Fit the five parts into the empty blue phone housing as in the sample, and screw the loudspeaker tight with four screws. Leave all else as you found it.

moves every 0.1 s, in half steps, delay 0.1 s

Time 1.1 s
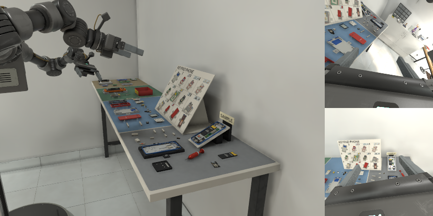C516 R479513478584535542549487414110e408494387 L403553586549540422427471439110e316548664

hold
R500496500 L500496500
R500488500e500488500 L500488500e500488500
R500476500e500474500 L500474500e500474500
R500462500e500460500 L500462500e500462500
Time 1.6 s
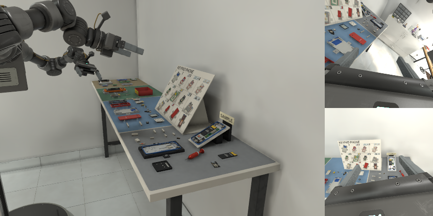C516 R479511478584535542549487414110e408492387 L403551586549540422427471439110e316546664

R498450501e503460503 L498452501e501454502
R498444501e508462503 L498444501e503450503
R498448501e505464502 L500448500e503452501
R500454500e503460501 L500454500e502456499
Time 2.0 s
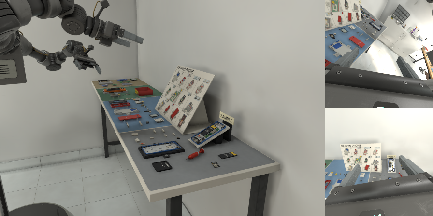C516 R479501478584535542549487414110e409484388 L403540586549540422427471439110e317536664

R500456500e500458500 L499456498e500456500
R500458500e500456500 L499458498e500458500
R500460500e500458500 L500460500e499458498
R500454500e500456500 L500456500e499456498
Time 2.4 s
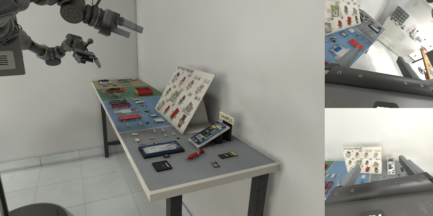C516 R479492478584535542549487414110e409475388 L403532586549540422427471439110e317528664

R501450502e500452500 L500452500e500452500
R500452500e500452500 L500452500e500452500
R500452500e500454500 L500452500e500452500
R498454501e500452500 L500454500e500454500
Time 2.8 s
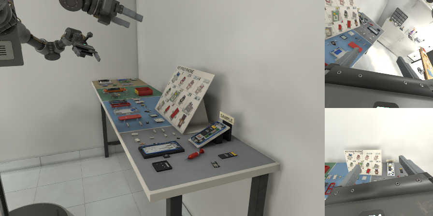C516 R479482478584535542549487414110e409466388 L403522586549540422427471439110e317518664

R498456501e500456500 L498456501e500456500
R500458500e500456500 L498456501e498458501
R500456500e500458500 L500458500e500458500
R500458500e500458500 L500460500e500458500
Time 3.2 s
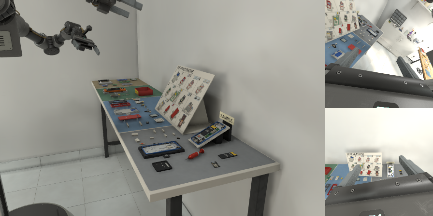C516 R479474478584535542549487414110e409457388 L403514586549540422427471439110e317510664

R500464500e497456499 L500464500e497460499
R500476500e492456497 L500474500e495468498
R498486501e495470498 L500488500
R498496501e497490499
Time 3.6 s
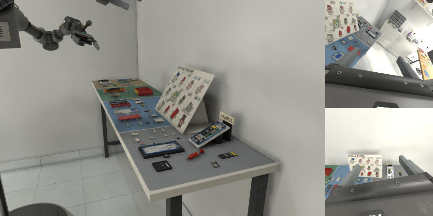C516 R479469478584535542549487414110e408449388 L403509586549540422426471439110e316503664

hold
hold
hold
hold
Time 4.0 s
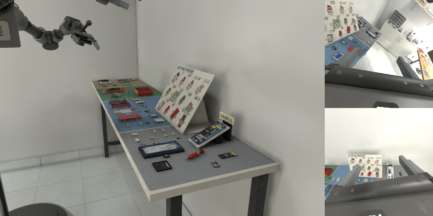C516 R479469478584535542549487414110e408450387 L403509586549540422427471439110e316504664

E506501
E525504
E555508
E588513
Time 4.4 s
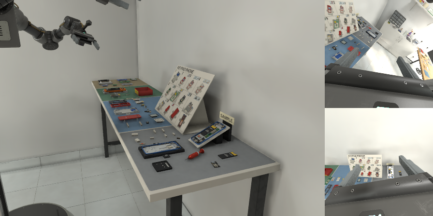C516 R479469478584535542549487414110e408450387 L403509586549540422427471439110e316504664

E618518
E639521
E648522
E644522
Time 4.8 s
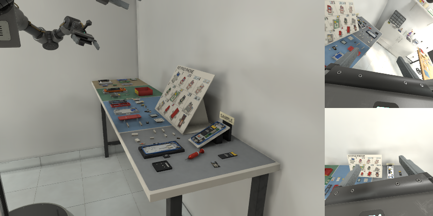C516 R479469478584535542549487414110e408450387 L403509586549540422427471439110e316504664

E629519
E603515
E569510
hold
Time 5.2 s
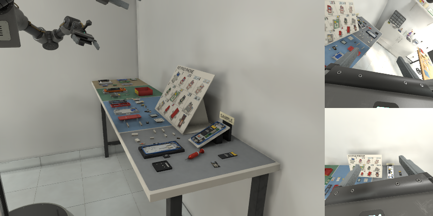C516 R479469478584535542549487414110e408450387 L403509586549540422427471439110e316504664

hold
hold
hold
hold
hold
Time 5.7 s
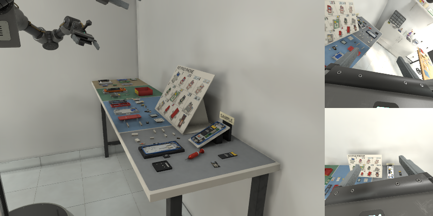C516 R479469478584535542549487414110e408450387 L403509586549540422427471439110e316504664

hold
B504500497
B515500491
B529500482
B543499474
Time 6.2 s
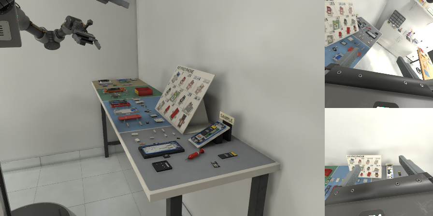C516 R481468476585534540547487412110e410450388 L408508586547540421425471441110e325504667

R517508505 B553498468
R514506502 B559498465
B560498465
B559498465
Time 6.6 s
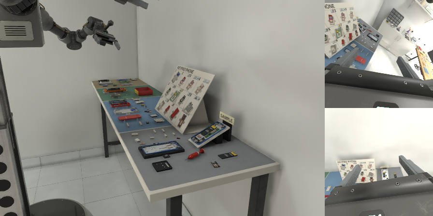C516 R500469470588535531537487408110e417449390 L439509588539540417419470449110e362504676

L495498496 B551498469
B541499476
B529499484
R493496500 B515500492
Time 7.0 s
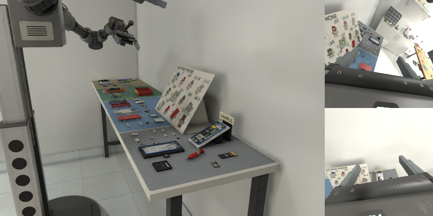C516 R513469464590535524530487406110e423449390 L461509586532540414416470455110e391504680

L488494500
hold
hold
L500500500
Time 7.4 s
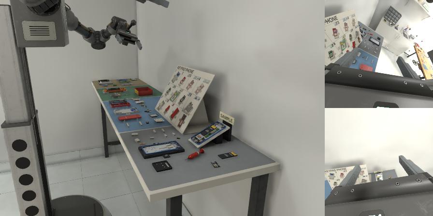C516 R512468464591535524530487405110e424449391 L460508586532540414415471455110e392503680

hold
hold
hold
hold
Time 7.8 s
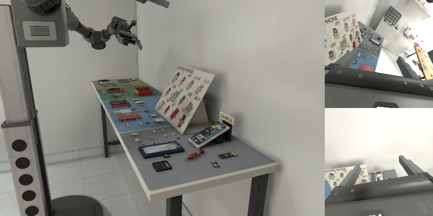C516 R513469464591535524530487405110e424449391 L461509586532540414416471455110e392504680

R493512500499500502500 L492508512501496510500
R494534501498500506496 L492524528500490522491
R496566502498500511500 L491544554503482540500
R492590505496500514492 L488562573503474554484
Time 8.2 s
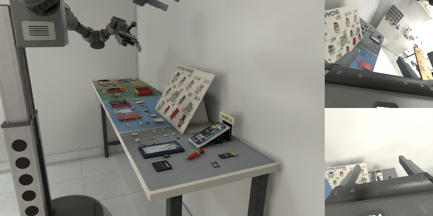C516 R512475464589538524530487406106e424450391 L459513591531545416423460450109e389502682

R485610505495500516500 L482576591505464565500
R480620506494500520496 L475586601507456574491
R475624505493502522500 L474588607509452575500
R470622509493500522497 L476588608510448573492
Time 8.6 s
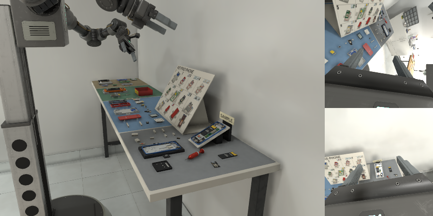C516 R508497465584550521532487406098e427455391 L455529610528562426466435432086e382498687

R464624512494500525500 L477590609512442570500e475472520
R456622512493500526497 L478588607512440567492e481468519
R448618514493502526500 L477586609512436563500e484464518
R444612516492500528500 L474586610514434559492e490472512
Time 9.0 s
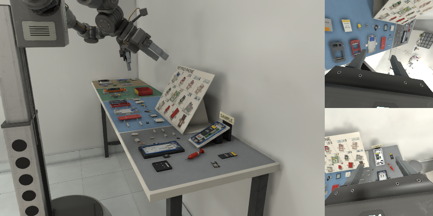C516 R500521468574564518533488406092e433467393 L451546631522578441526437426070e378493690

R437612521492500528500 L473588611516430556500e495480508
R435606520492500528495e546576539 L476586608517430551493e501482503
R435596520492502528500e556550539 L478578600517432544500
R441582517491502525500e558534540 L482568591518438535500
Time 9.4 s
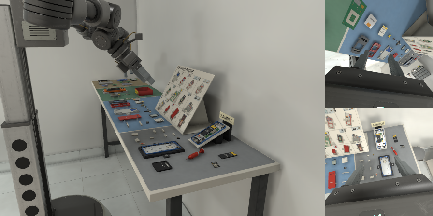C516 R487542472561578515535490407087e441481400 L446563652515590459576463446055e377489692

R441580517492500523500e550532544 L480568587519440534492
R433590519493500526500e551538550 L478574593520432532500
R429596521492502528496e560536555 L477580602523424531492
R432592520492502528500e556530557 L476582611527418529500
